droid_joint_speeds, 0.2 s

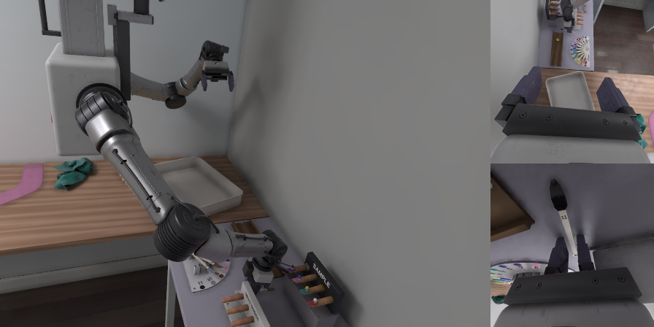R joints 41 59 -68 77 76 -75 25, 440 -469 817, -21 4 -98, -16 -99 -1, 18. L joints 63 30 -30 114 -78 89 -19, 453 84 1306, -4 -80 -60, -100 8 -4, 94. Torso joints 436. Base. Camera 49 -1103 1614, 39 81 -45, 92 -36 14

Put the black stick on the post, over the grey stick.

[-0.01, -0.01, 0.00, -0.01, 0.00, 0.01, 0.00, 0.81, 0.00, 0.00, 0.00, 0.00, 0.00, 0.00, 0.00, 0.00, 0.000, 0.000, 0.000, 0.00]
